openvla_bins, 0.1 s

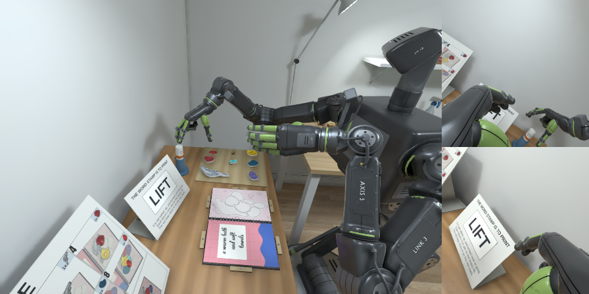R -96 -28 826, -7 96 26, -92 4 -38, 96, tips 15 -12 123, 24 105 124, 6 106 125, -10 40 67, -21 39 60. L 132 -52 612, -44 -21 87, 90 -13 42, 96, tips 15 12 123, 21 -106 124, 4 -106 125, -13 -107 122, -28 -104 102. Base. Camera 1454, 3 -85 -52

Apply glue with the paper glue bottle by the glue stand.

123 130 128 145 124 130 255 128 128 128 128 128 128 128 128 128 128 128 128 128 128 128 128 128 128 128 128 128 255 128 128 128 128 128 128 128 128 128 128 128 128 128 128 128 128 128 128
